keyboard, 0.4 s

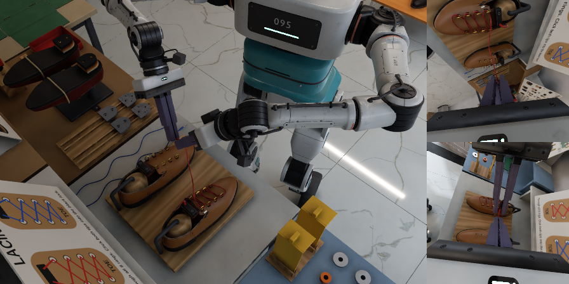R -144 819 591, 17 79 -59, -66 -35 -66, 2. L -114 814 564, -65 71 26, -66 -36 -67, 12. Base. Camera 1071, -4 82 57, 100 4 0

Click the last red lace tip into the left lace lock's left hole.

R> z14 L> x12
